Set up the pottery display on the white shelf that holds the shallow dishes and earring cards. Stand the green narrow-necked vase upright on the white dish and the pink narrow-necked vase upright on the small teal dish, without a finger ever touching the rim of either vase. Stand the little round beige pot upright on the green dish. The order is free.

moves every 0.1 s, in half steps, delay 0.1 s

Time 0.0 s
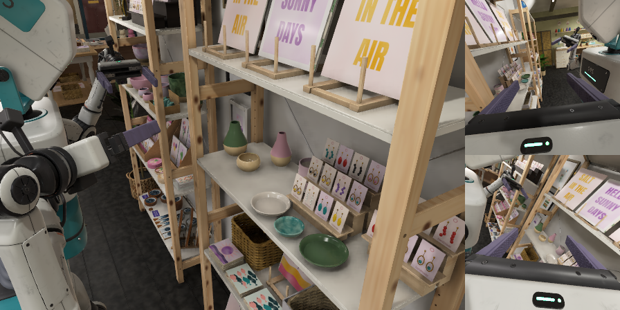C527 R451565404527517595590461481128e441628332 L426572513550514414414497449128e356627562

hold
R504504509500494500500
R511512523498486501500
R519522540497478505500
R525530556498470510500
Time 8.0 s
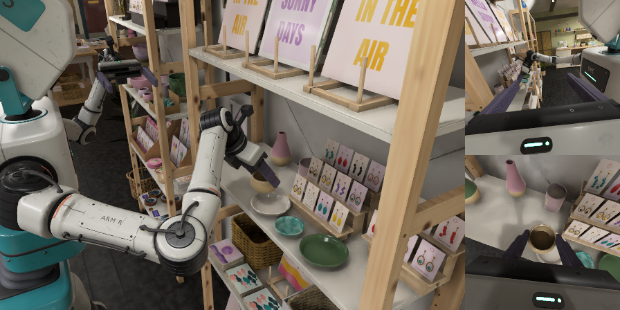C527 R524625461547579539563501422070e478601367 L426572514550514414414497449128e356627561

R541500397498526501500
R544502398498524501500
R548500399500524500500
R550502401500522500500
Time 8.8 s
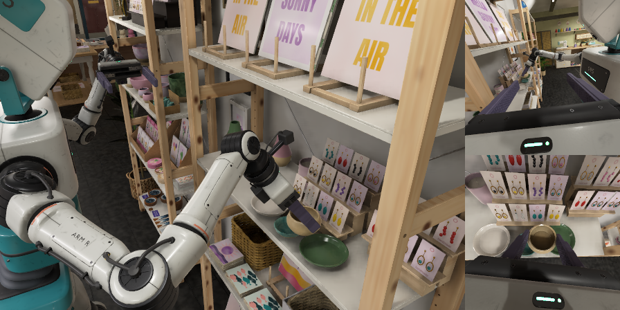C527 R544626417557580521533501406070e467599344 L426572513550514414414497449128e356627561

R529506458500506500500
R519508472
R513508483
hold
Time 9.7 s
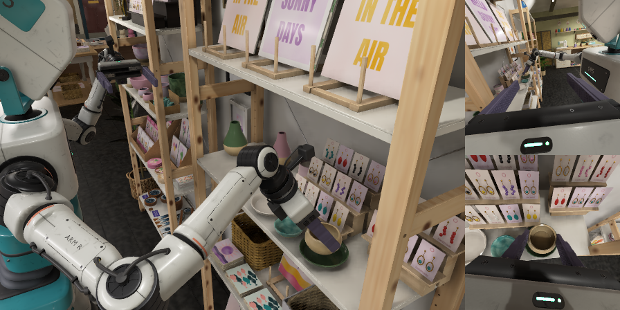C527 R551628406558580518529501404070e465598340 L426572513550514414414497449128e356627561

R502524500
R500520500
R500514500
R500510500
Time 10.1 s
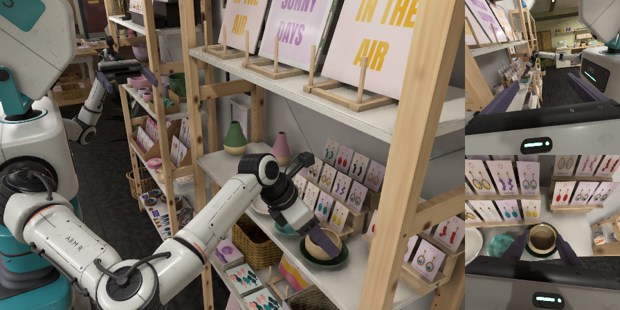C527 R552633406558580518529501404070e465600340 L426572513550514414414497449128e356627561

hold
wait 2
R500500500500500500522
hold
hold
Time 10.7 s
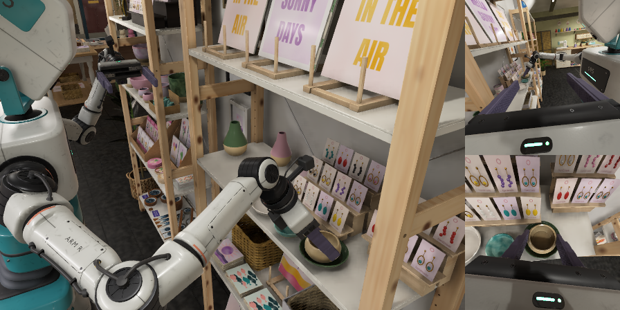C527 R552635406558580518529501404070e464600340 L426572513550514414414497449128e356627561

hold
hold
hold
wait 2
R484492496
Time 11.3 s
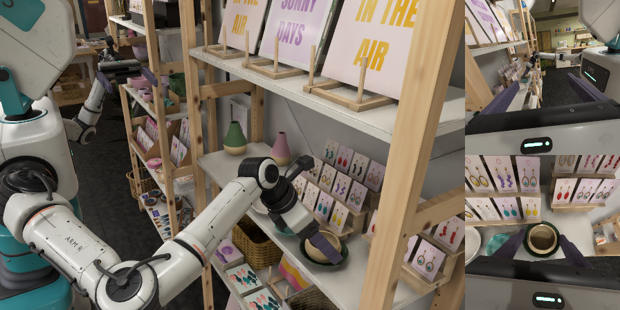C527 R552635406558579518529501404092e464600340 L426572513550514414414497449128e356627561

R468480496
R451470506
R438466524
R436472550
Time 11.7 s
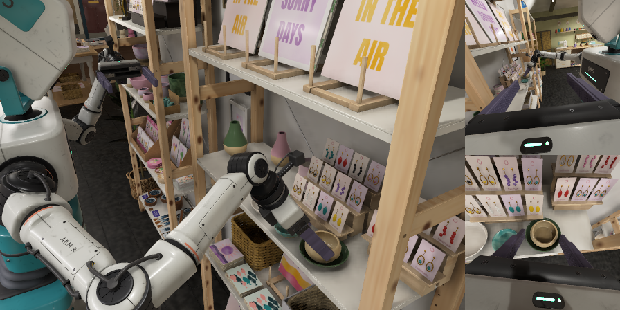C527 R545631407558579518529501404092e462598337 L426572513550514414414497449128e356627561

R438480573500498500500
R448486592500492500500
R458492599500488500503e541508560
R468496603500484500500e540506564
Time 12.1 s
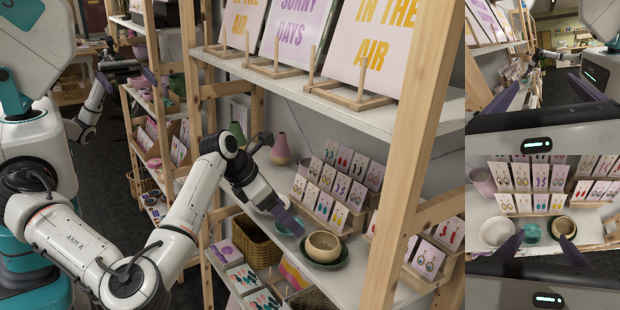C527 R532626421558579519531500405092e467599343 L426572513550514414414497449128e356627561

R472498604500482500506
R475498605500482500500
R479500606500480500504
R483500609500478498500
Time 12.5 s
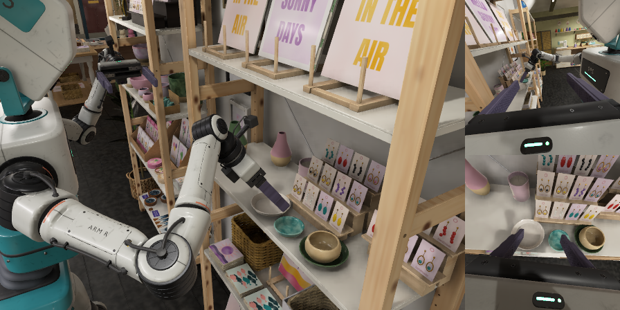C527 R526625444555579526543500409098e475601359 L426572513550514414414497449128e356627562

R485500608500478498500
R487498608502480499500
R489500607502480499500
R494500606500482498500
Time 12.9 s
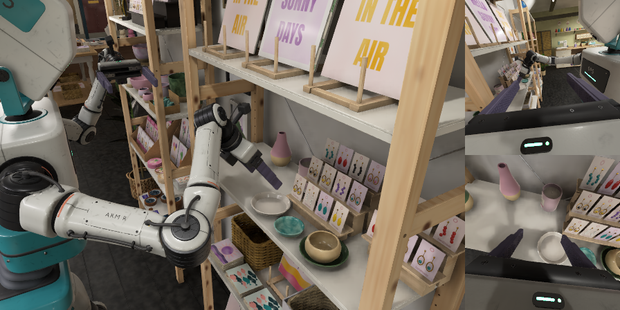C527 R522625468551579535556500417102e480602376 L426572513550514414414497449128e356627562

R499498603500484498503
R501500593502486500500
R507500580502490500500
R511502563502494499500
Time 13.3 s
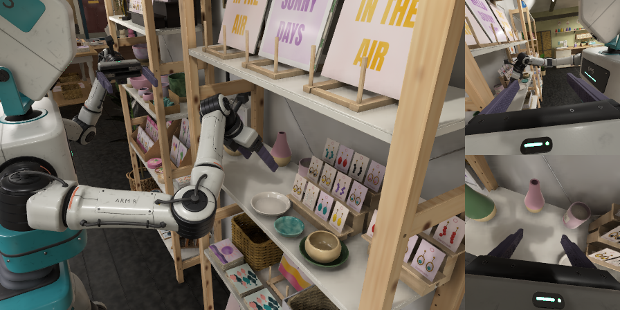C527 R522625491546579540566499425102e481600394 L426572514550514414414497449128e356627562

R511504548502496499500
R511502530
R510502517
R506502508
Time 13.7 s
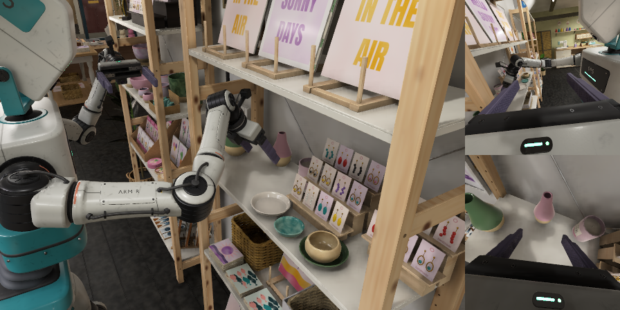C527 R524626502545579542569500427105e480599404 L426572514550514414414497449128e356627562

hold
hold
hold
R512506511
R525514523
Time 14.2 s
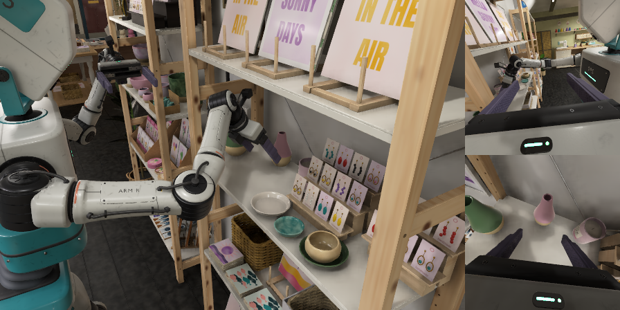C527 R525626503545578543569500427105e480599405 L426572513550514414414497449128e356627562

R538520537
R544524544
R544524544500498498500
R540520539
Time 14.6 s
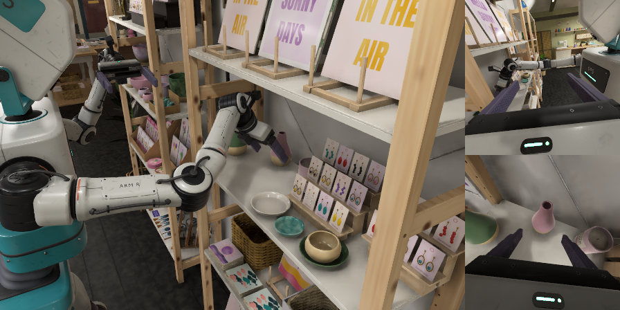C527 R532630510545579543569500427105e477598413 L426572513550514414414497449128e356627562

R533516531
R527514525
R520510519
R513504514
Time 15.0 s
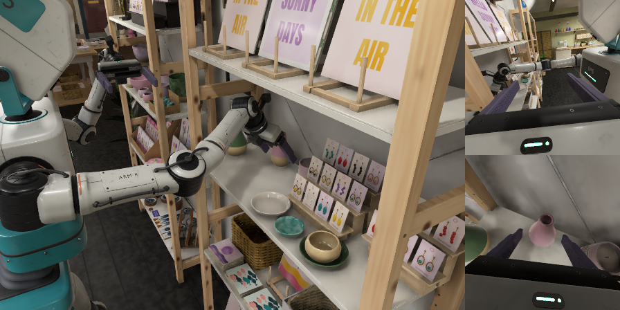C527 R540635517545578543569500428105e473596424 L426572513550514414414497449128e356627562

hold
R502500500
hold
R500502500500500500460
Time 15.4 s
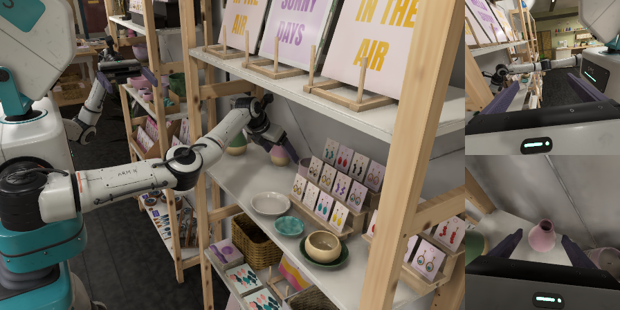C527 R541635519545578543569500428105e471595427 L426572513550514414414497449128e356627562

R500500500500500500460
R500500500500500500460
hold
R500500500500500500466
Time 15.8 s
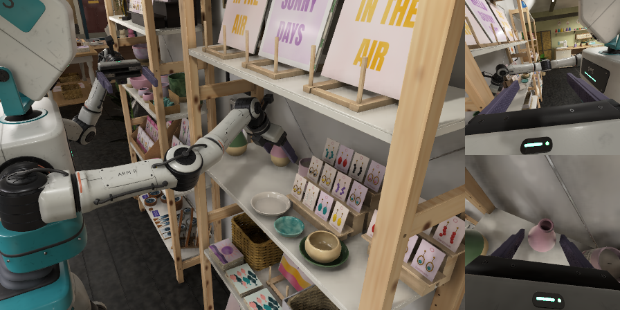C527 R541635519545578543569500428084e471595427 L426572513550514414414497449128e356627562

hold
hold
hold
hold
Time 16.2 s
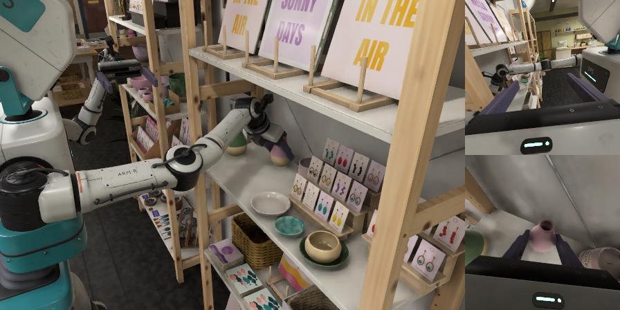C527 R541635519545578543569500428067e471595427 L426572513550514414414497449128e356627562

hold
R500486500
R500470500
R500460502
R498462501
R500470500
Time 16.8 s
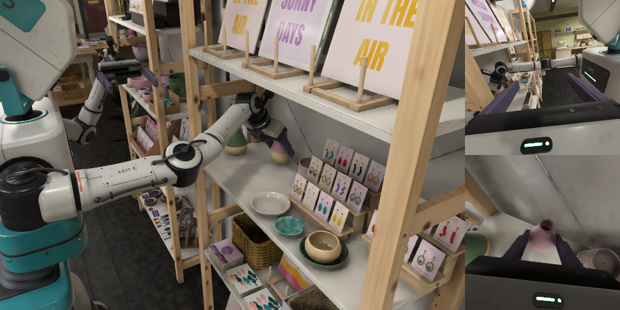C527 R541630519545578543569500428067e471592427 L426572513550514414414497449128e356627562

R500480498
hold
R500496500
hold
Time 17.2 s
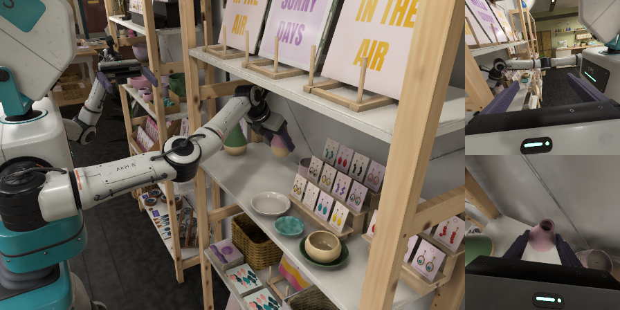C527 R541626519545578543569500428067e471590428 L426572513550514414414497449128e356627562

hold
R497496487500502500500
R493494469500504500500
R488494450500506500500
R481494437500510500500
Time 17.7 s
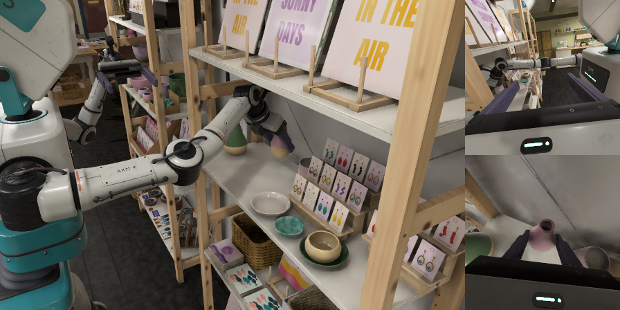C527 R541626516546578542568499427067e473591424 L426572514550514414414497449128e356627562

R475496421500514500500
R471494410500518502500
R471498402500520502500
R472498400500522502500
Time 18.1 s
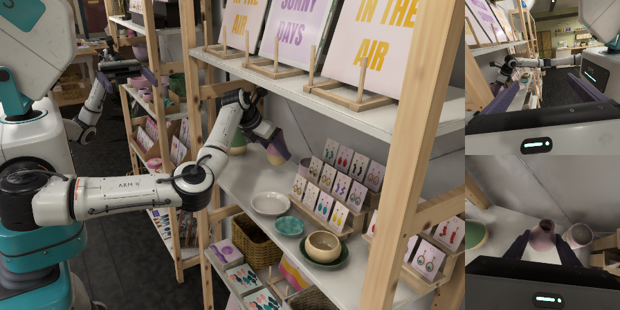C527 R536625499551578538560500420067e480596406 L426572514550514414414497449128e356627562

R474500399500526502500
R477498397500528502500
R481500394498526501500
R486500393498526501500
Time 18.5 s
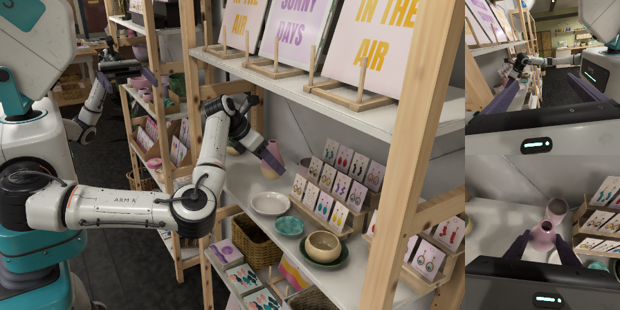C527 R530625477557577528544500410067e481599388 L426572514550514414414497449128e356627562

R492502395500526502500
R498502394500526502500
R508500397500524502500
R517500401500520500500
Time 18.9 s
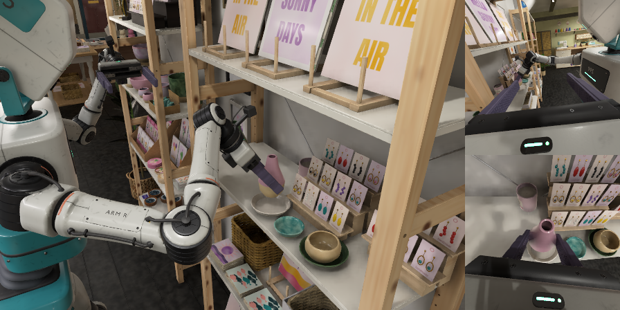C527 R528625454561578517527500404067e480600373 L426572513550514414414497449128e356627562

R524500413498516500500
R526502430498512500500
R528502447500508500500
R525504459500506500500
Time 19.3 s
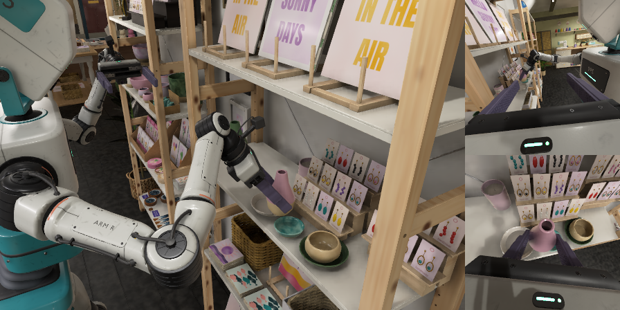C527 R532626435562578509515500401067e476600360 L426572513550514414414497449128e356627562

R515506473
R506506485
R501504494
hold
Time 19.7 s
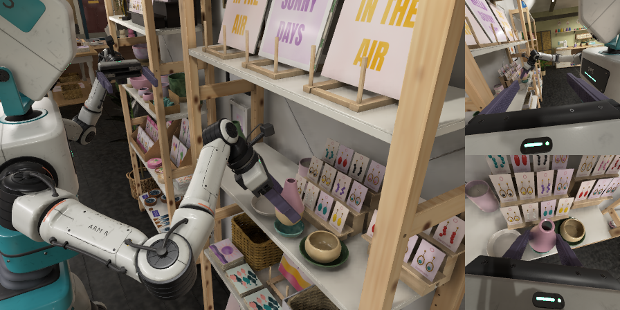C527 R536627428562578507512500401067e474600356 L426572513550514414414497449128e356627562

hold
R500498500
hold
R500508500
R500520500
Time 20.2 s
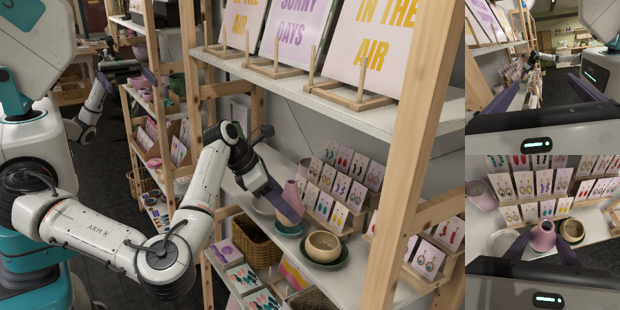C527 R536627428562578507512500401067e474601356 L426572513550514414414497449128e356627562

R500524500
R500520500
R500514500
R498510500
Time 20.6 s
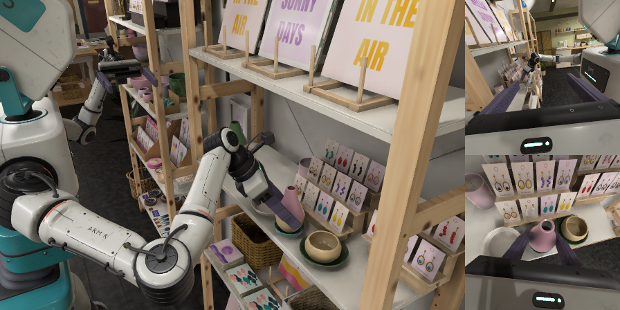C527 R537632428562578507512500401067e473602355 L426572513550514414414497449128e356627562

hold
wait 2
R500500500500500500519
hold
R500500500
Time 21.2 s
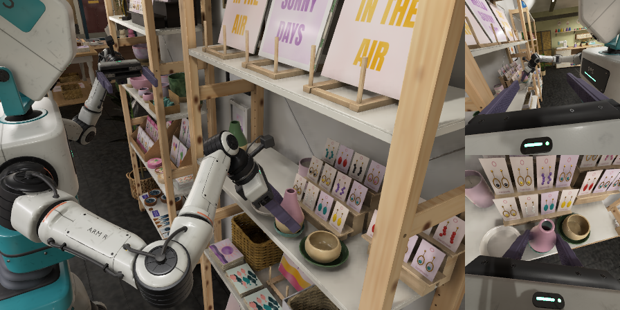C527 R536634428562578508512500401067e473603354 L426572513550514414414497449128e356627562

hold
hold
hold
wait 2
R486490498
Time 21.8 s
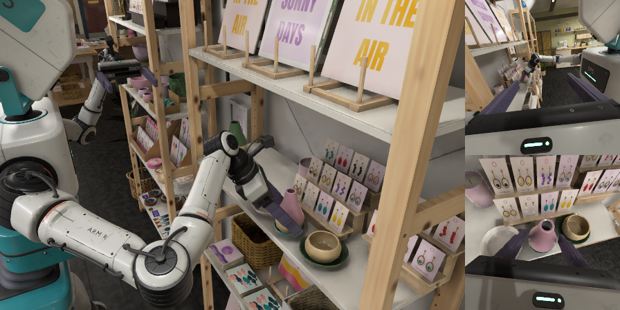C527 R536634428562578508512500401086e473603354 L426572513550514414414497449128e356627562

R468478498
R448468503
R433462514
R428464541500496502500
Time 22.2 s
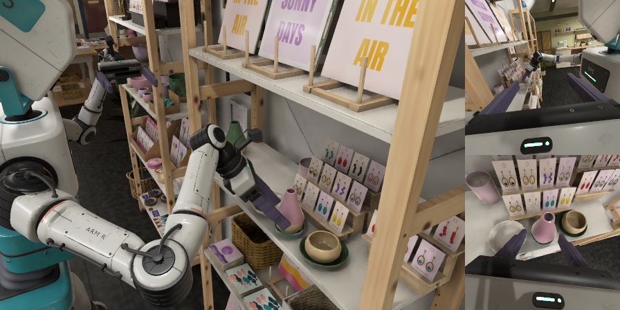C527 R528628429562578508512500401086e473602354 L426572513550514414414497449128e356627562

R431474567500490502500
R442484589500480500500
R455492598500470502507
R465498596500466502500
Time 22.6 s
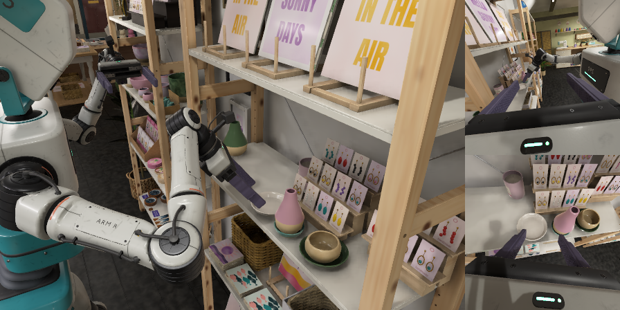C527 R514623445561578515524500403086e477601364 L426572513550514414414497449128e356627562

R473502590500464500515
R478502585500462500500
R479502581500462500508
R480502579502462500500
